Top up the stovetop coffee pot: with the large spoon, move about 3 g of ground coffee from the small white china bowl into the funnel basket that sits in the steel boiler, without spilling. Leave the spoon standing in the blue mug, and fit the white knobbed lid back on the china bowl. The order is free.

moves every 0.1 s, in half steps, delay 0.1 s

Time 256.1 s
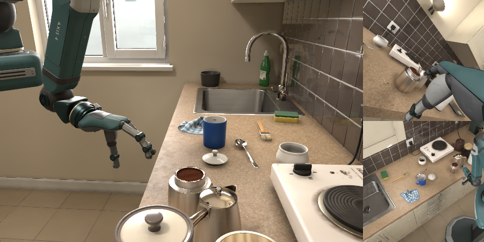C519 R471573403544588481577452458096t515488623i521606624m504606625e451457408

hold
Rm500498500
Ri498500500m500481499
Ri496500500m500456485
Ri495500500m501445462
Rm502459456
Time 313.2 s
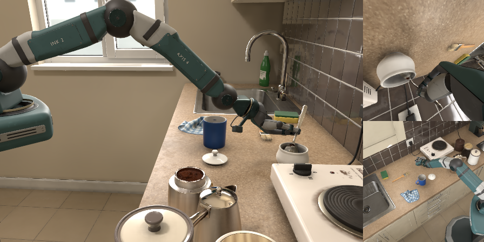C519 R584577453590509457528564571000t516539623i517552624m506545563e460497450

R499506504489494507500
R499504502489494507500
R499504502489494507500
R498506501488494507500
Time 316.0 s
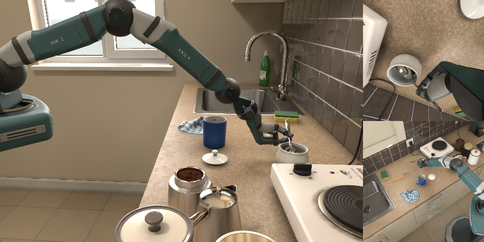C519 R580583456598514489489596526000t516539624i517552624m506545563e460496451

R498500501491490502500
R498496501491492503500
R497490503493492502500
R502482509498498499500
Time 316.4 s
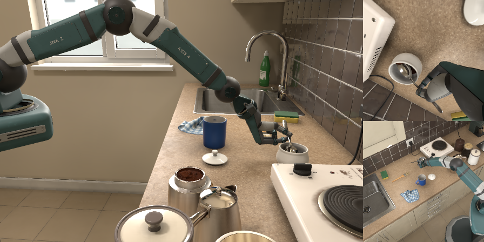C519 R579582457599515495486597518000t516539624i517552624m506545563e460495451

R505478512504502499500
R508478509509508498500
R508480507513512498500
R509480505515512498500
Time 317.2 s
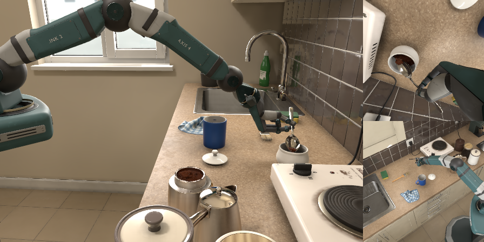C519 R582574459598514485491594534000t516539624i517552624m506545563e459493452

R495486509492492500500
R493486508487488502500
R493488508487488502500
R493488508487486502500
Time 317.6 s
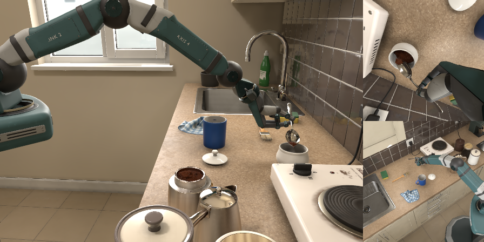C519 R581570461598514490489595528000t516539624i517552624m506545563e458491452

R491484508487486502500
R490474505487488502500
R491466503487488502500
R493466502487488502500
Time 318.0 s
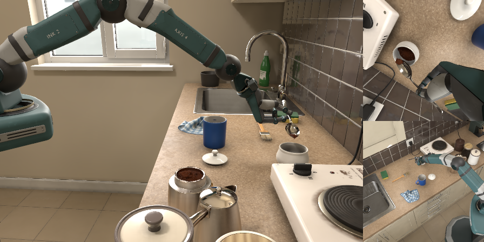C519 R580566463599515498485597518000t516539624i517552624m506545563e456488453

R494472500489490503500
R498484499
R500494500
hold
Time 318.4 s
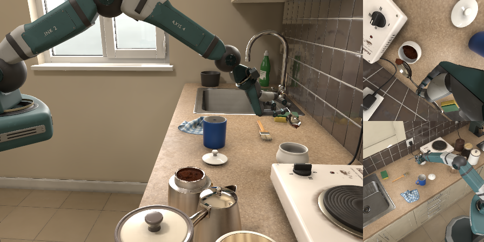C519 R579561463599517503483598511000t516539624i517552624m506545563e454484452

hold
hold
hold
hold
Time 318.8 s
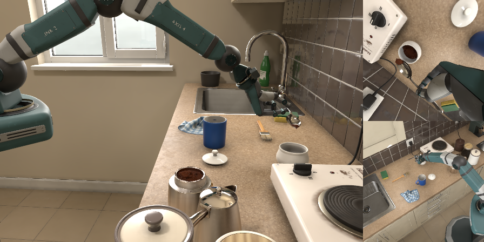C519 R579561463599517503483598511000t516539624i517552624m506545563e454484452

hold
hold
hold
R499500498
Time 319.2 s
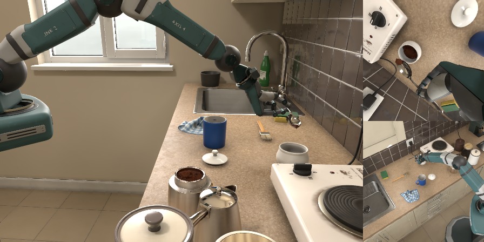C519 R579561463599517503483598511000t516539624i517552624m506545563e454484452

R489500488
R478498477500502500500
R468498466500504500500
R464500460500506500500
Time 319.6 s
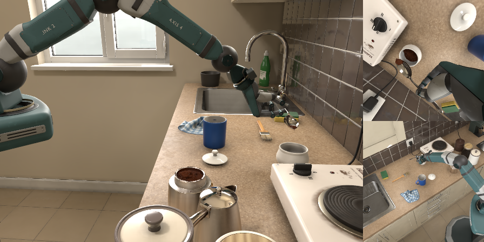C519 R575561460599517502483598511000t516539624i517552624m506545563e452482451

R457502456500506500500
R453500453500506500500
R452498450500506500500
R450498452500506500500
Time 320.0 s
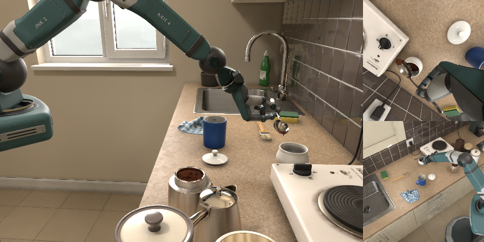C519 R566561450599516497484598512000t516539624i517552624m506545563e447475448

R449500454500508500500
R448500456499508502500
R446500457499506502500
R446500457500508500500
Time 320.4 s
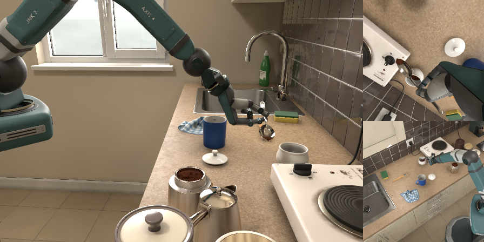C519 R554561441598517492484598512000t516539624i517552624m506545563e441468444

R445500459500508500500
R445500461500506500500
R442500462500506500500
R442500464500508500500
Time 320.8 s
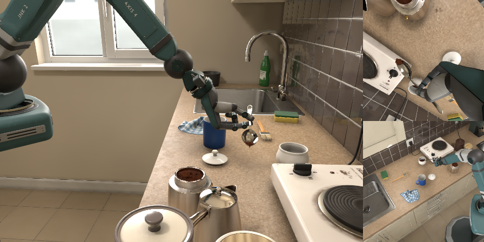C519 R542561432598516487485598513000t516539624i517552624m506545563e435462442

R442500464499508502500
R441500466499506502500t500509497i501490496
R441500468500506500500
R442500470500508500500
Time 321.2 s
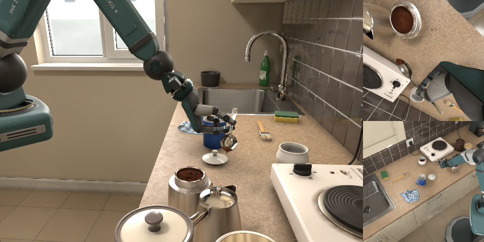C519 R529561425597517482486598514000t516539624i517552624m506545563e428457439

R448502472500508500500
R456504472500506500500
R464504475500506500500
R469506476500506500500
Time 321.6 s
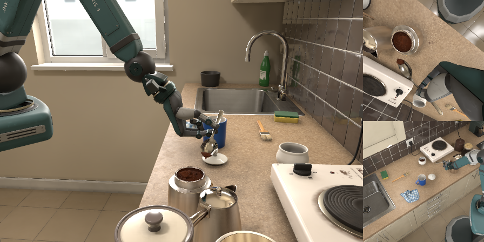C519 R518562420596516478487598514000t516539624i517552624m506545563e422454438

R475504480500504500500
R478506481499504502500
R480506482500504500500
R482504484500504500500
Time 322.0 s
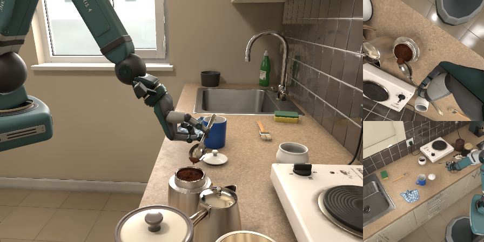C519 R513563415595517474487598515000t516539624i517552624m506545563e419453437

hold
R497500497
hold
hold
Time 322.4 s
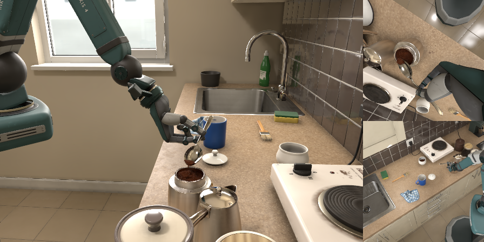C519 R511564414595517473487598515000t516539624i517552624m506545563e419452436

R503498497503504497500
R506496495507508496500
R508494494510512495500
R511492493512514493500
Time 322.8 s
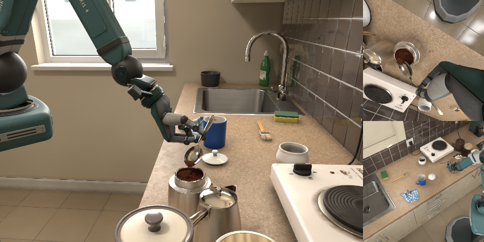C519 R512563413594516470490598519000t516539624i517552624m506545563e419452436

R511492491515516492500
R512492489517518492500
R512492487517518491500
R510492486515518490500
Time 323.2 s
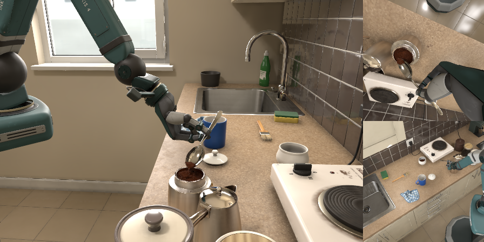C519 R514561411590514460499595531000t516539624i517552624m506545563e419453436

R508492488515516490500
R507490490515516492500
R507490492513514491500
R504492493512512489500
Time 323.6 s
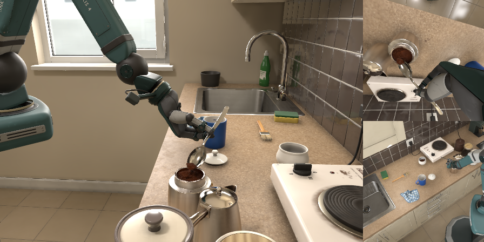C519 R516559408586513450510591541000t516539624i517552624m506545563e420453435

R502492492512512489500
R502490492513512491500
R502490492513512491500
R503492490514512489500
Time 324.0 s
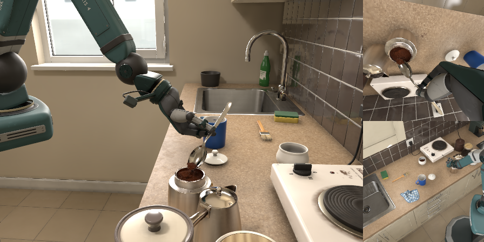C519 R516557406582512443521585548000t516539624i517552624m506545563e420453435

R501492490512512489500
R498492491512512489500
R498490491512512487500
R498490491512510487500
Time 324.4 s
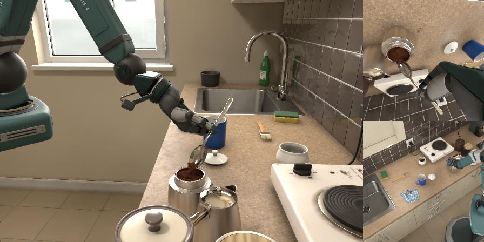C519 R516556404577511437532578553000t516539624i517552624m506545563e419453435

R498492491510510486500
R497492489510510486500
R497492489512510487500
R497492491512510487500
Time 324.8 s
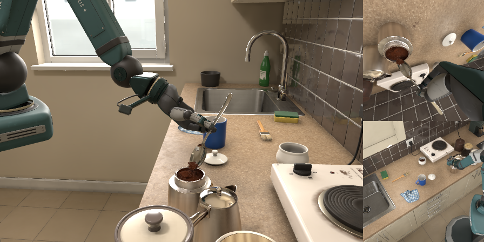C519 R516554401573509432544570556000t516539624i517552624m506545563e419453434

R495492490513510485500
R493492489513510485500
R491492489511510483500
R491492489511510483500
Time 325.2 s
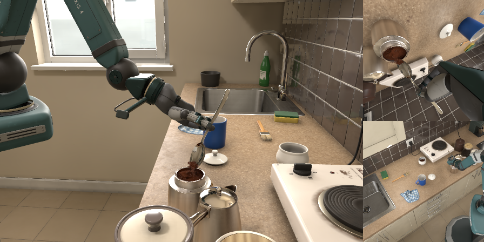C519 R514552399568508427556559559000t516539624i517552624m506545563e419453433

R490494491511510483500
R490492491512508481500
R489492488512508481500
R487494488512508481500
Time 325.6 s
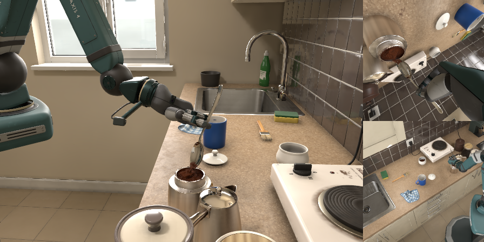C519 R512550397564505423567545559000t516539624i517552624m506545563e420453432

R486494490513508479500
R486494492513508479500
R486494492513506479500
R486496490510506480500
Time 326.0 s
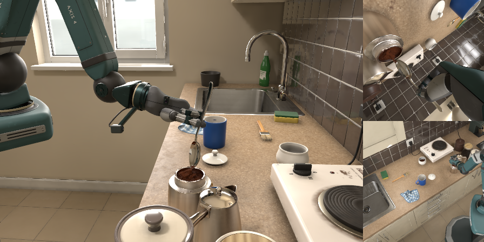C519 R509549395560503420576528558000t516539624i517552624m506545563e421454431

R488496492510504482500
R489494495508504486500
R491488495505502489500
R493482496502502492500
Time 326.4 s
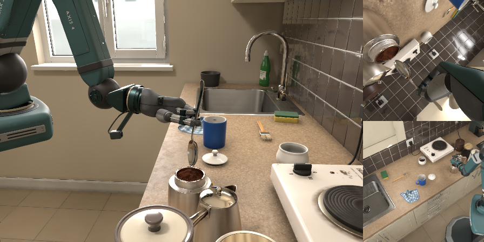C519 R506547393558502418581514557000t516539624i517552624m506545563e423456430

R497488497
R499496498501500498500
hold
hold
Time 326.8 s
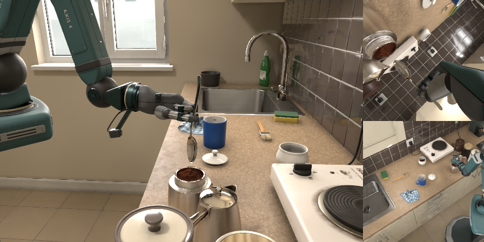C519 R506545393557501418581511557000t516539624i517552624m506545563e422455430

R497512512500498500500
R492524521500496500500
R494530515
R497526503
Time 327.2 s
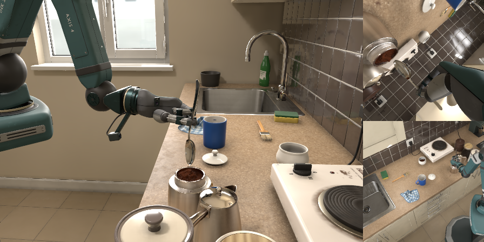C519 R505549395558501419581511558000t516539624i517552624m506545563e424456429

R500516494500502500500
R500506487
R501500484500504500500
R501498484
